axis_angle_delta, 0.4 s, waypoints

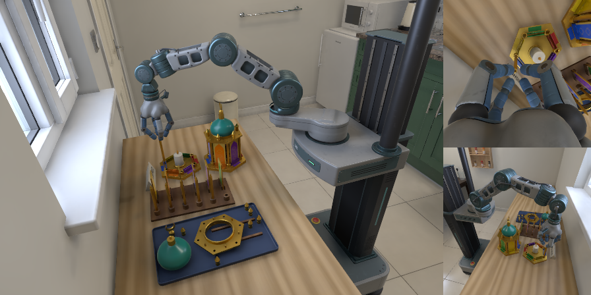R 662 -262 163, 0 0 -100, -12 99 0, 23, tips 0 -21 157, 22 0 158, 0 21 157, -21 0 157. Base. Camera 664 800 730, -20 -82 -54, -96 28 -7

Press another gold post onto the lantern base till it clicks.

position: -6.0 13.5 1.8; rotation: -0.02 0.00 1.00 12.6; gripper: 2.3; thumb: 0.0 0.0 0.0; index: 0.1 0.0 -0.1; middle: 0.0 0.0 0.0; ring: -0.1 0.0 -0.1
base: 0.0 0.0 0.0
